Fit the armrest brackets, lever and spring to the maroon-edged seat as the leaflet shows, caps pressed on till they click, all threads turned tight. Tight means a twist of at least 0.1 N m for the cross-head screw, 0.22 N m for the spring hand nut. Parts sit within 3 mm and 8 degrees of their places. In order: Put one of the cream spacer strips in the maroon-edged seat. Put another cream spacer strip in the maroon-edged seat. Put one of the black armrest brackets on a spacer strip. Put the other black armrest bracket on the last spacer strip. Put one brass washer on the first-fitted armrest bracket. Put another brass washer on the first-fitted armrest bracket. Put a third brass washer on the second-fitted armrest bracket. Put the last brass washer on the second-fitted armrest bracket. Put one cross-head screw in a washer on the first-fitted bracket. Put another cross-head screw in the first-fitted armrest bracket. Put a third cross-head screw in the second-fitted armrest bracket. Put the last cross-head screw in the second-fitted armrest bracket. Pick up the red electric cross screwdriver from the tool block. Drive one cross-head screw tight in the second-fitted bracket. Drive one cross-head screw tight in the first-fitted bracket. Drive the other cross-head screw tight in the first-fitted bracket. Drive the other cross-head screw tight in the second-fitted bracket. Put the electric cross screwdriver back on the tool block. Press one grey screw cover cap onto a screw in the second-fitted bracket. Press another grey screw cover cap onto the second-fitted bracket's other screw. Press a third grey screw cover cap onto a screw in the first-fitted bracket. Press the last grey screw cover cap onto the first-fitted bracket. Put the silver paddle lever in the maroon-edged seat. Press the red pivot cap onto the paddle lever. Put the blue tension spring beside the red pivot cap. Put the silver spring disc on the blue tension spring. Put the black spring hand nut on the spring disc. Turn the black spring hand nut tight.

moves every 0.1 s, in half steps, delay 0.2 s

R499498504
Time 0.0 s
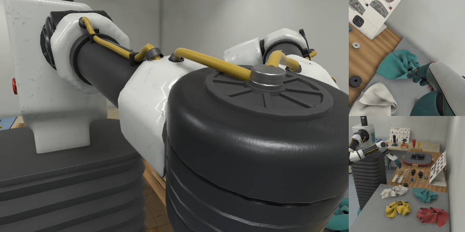C515 R553549368500600500587500549096t515488623i521606624m504606625r487607622l472604602e511512281

hold
R498498506501500503500
R495498509503502503500
R490498511504502506500
R485500512507504511500
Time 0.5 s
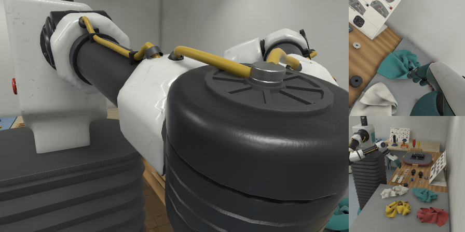C515 R553549369499600501587500549096t515488623i521606624m504606625r487607622l472604602e511512281

R480500514508504513500
R477502515511506517500
R474500518512506519500
R471500521515508523500
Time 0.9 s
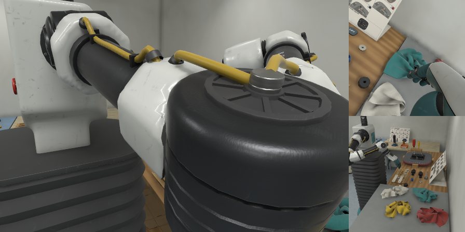C515 R549550371490599507588505547096t515488623i521606624m504606625r487607622l472604602e510512281

R466498524516510525500
R464496523517512530500
R461492524518514532500
R461490526519514535500
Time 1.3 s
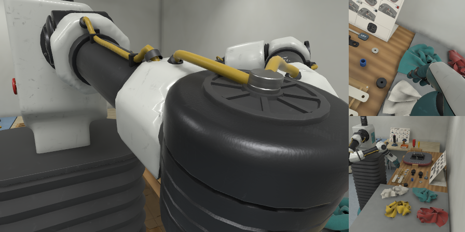C515 R542550375474595520590516542096t515488623i521606624m504606625r487607622l472604602e510513280

R460486528520516539500
R459482530520520544500
R461478531522522546500
R461472531523522549500
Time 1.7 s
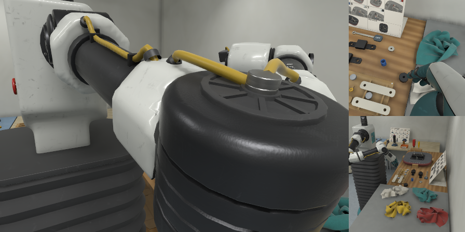C515 R533547380454581537587535535096t515488623i521606624m504606625r487607622l472604602e509513280

R464468529522524552500
R468462531520526556500
R474458531521528561500
R482454527519530564500
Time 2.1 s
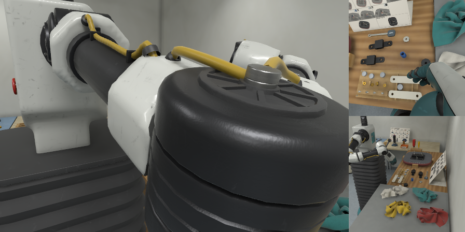C515 R525540387437553557575560528096t515488623i521606624m504606625r487607622l472604602e508513279

R489450526519530566500
R498448525517532570500
R507446522516534574500
R517446519515534578500
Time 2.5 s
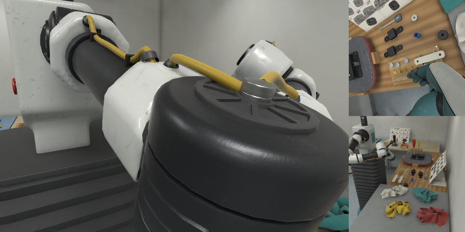C515 R522529392436513576546585524096t515488623i521606624m504606625r487607622l472604602e507515279

R525448513513534581500e494504494
R535452510514532584500e491508497
R547456506512532590500e488508498
R554462503512532591500e491514497
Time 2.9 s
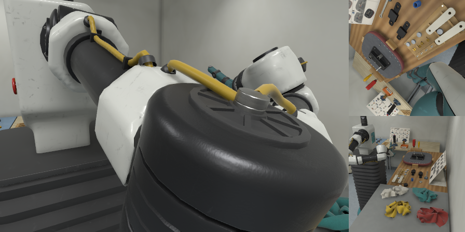C515 R528517394460474588499596528096t515488623i521606624m504606625r487607622l472604602e505514278

R562462499513532594500e491516497
R566468494516530597500e488520498
R567474490518526602500e485526501
R569480486520522609500
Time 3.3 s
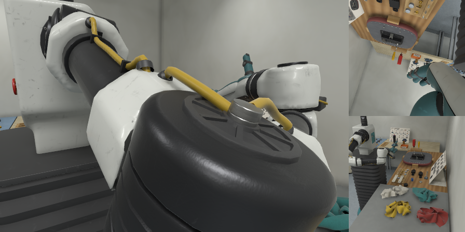C515 R542509393506454589448574542096t515488623i521606624m504606625r487607622l472604602e503517277

R567488484523518613500
R564496483527514614500
R561508479532510618500
R554518479534504618500
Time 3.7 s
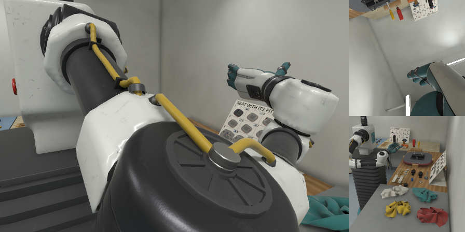C515 R558507388552464578419509558096t515488623i521606624m504606625r487607622l472604602e500524278

R550530480537498622500
R543538481540494619500
R538546484543490617500
R533554491542490615500
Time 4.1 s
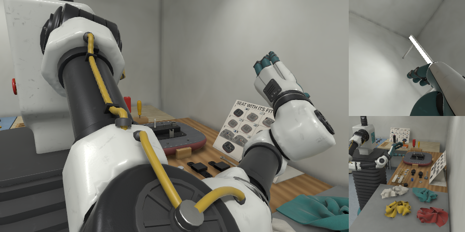C515 R569514383568498573445432549096t515488623i521606624m504606625r487607622l472604602e495532280

R531562503537492609500
R528560516520500586500
R525550530498506552500
R522536538479508522500
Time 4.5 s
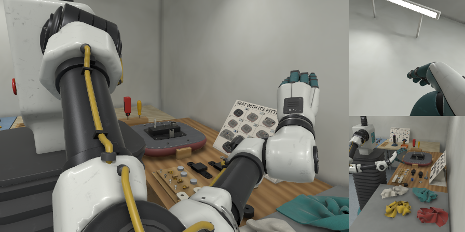C515 R575527383554526580508404526096t515488623i521606624m504606625r487607622l472604602e490542284

R521526537466508505500
R518522534460506494500
R514518531459504490500
R509516529459500490500
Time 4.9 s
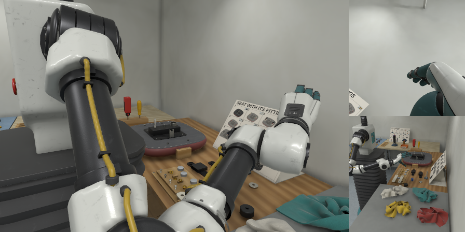C515 R579535389555545570518412543096t515488623i521606624m504606625r487607622l472604602e491550292

R503512527461498490500
R500510523461496490500
R498510523463494491500
R494508521465492492500
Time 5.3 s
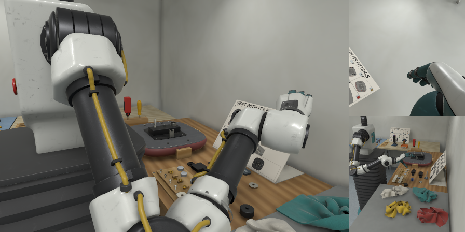C515 R580539394558559556512426566096t515488623i521606624m504606625r487607622l472604602e495555301

R491506518465490492500
R488506515467488492500
R487508512471488498500
R487508508473490505500
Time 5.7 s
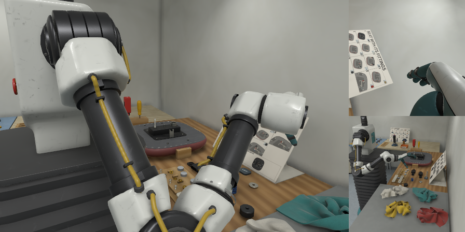C515 R579541397558568544503444582096t515488623i521606624m504606625r487607622l472604602e499559309

R486508503474492512500
R485510499477494517500
R484514492479496522500
R483514488482498526500
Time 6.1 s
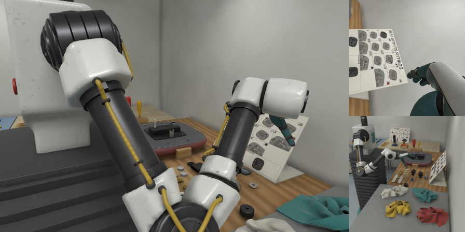C515 R576544397551579534501459591096t515488623i521606624m504606625r487607622l472604602e503559316

R483512483484502528500
R483510481483504530500
R484510479483506530500
R484508479485506529500
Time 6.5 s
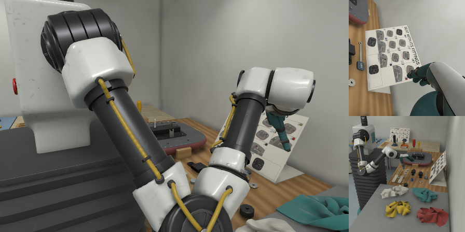C515 R573548393534591524509472596096t515488623i521606624m504606625r487607622l472604602e507557317

R484506479486508527500
R486502480485508524500
R486502480486508521500
R487500483487508519500
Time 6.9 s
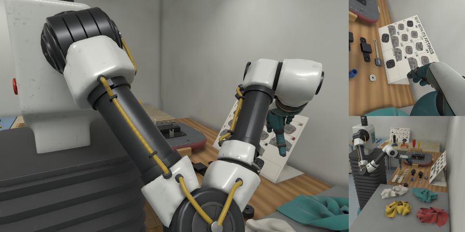C515 R569550388517598513518484597096t515488623i521606624m504606625r487607622l472604602e511554317

R489498483490506516500
R490498486491506514500
R492498487491506512500
R491498490492504510500
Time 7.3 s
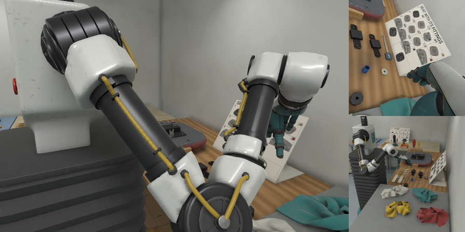C515 R567551383506600505524494597096t515488623i521606624m504606625r487607622l472604602e513552316

R494496494494502506500
R495496496496502505500
hold
hold
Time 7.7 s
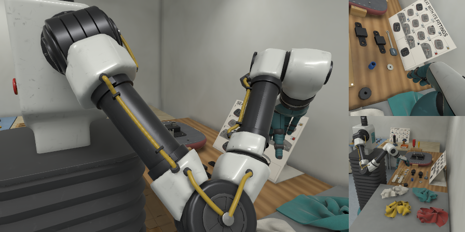C515 R566551381500600500526500596096t515488623i521606624m504606625r487607622l472604602e514552317

R497498501
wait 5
R497494503
R494494504
hold
hold
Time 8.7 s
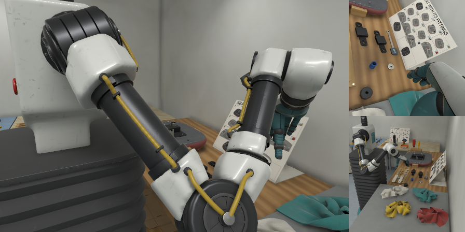C515 R565551381500600500526500596096t515488623i521606624m504606625r487607622l472604602e514552317

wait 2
Ri501500500r500494501l500499501
Ri502500500m501500500r500467498l502482507
Rm502500500r502439474l505451500
Ri502500500r502446453l507438474
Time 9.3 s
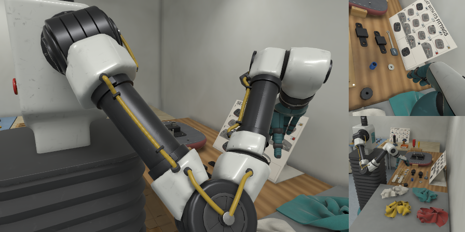C515 R565551382500600500526500596096t515488623i522605624m504606625r487602622l472603603e514552317

Rr504472453l505458452
Rr501494475l503486463
Rl500502483
Rr500500498l500501495
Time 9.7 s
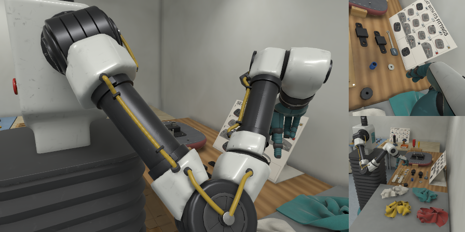C515 R565551382500600500526500596096t515488623i524605624m506606625r490540574l478537570e514552317

R499502502t500510501i500486501m500489500r500501495l501501497
R499512502t500512501i500485501m500488500r500501496
R497520501t500514501i500488500m500488500
R497524501t500512500i500489500m500488500
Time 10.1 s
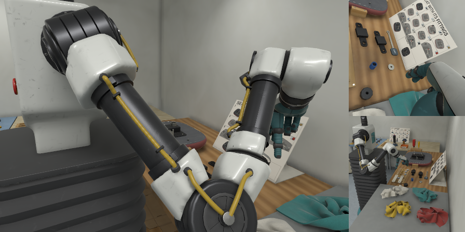C515 R565551382500600500526500596089t515494624i524596626m506600625r490540567l479539560e514552317

R497518501498502499500t500512500i500488500m500488500
R497510501t500511500i500495500m500488500
Rt500504500i500496500m500495500
Rt500503500m500496500
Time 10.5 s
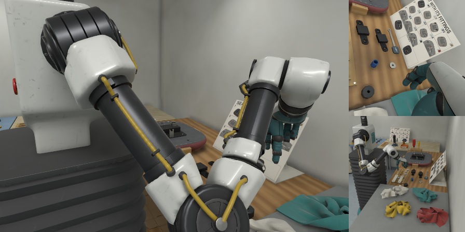C515 R565556381500600500527500596058t515510624i524581626m506584625r490540567l479539560e511554318

Rt500501500i500498500m500499500
R499496502t500502500i500499500m501498500
Rt500505499i500496499m500497499r500500499l500500499 B498504500
Rt500501500i500499500m500499500 B495511499
B491520498
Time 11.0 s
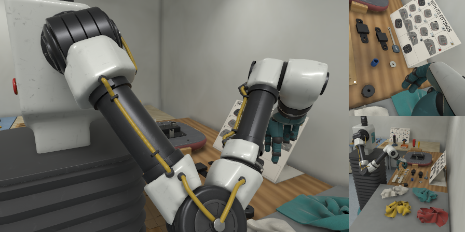C515 R565556381500600499527501596050t515514624i524579626m506579625r490540567l479539560e511554318

B487528497
B484535496
B481541496
B479546496
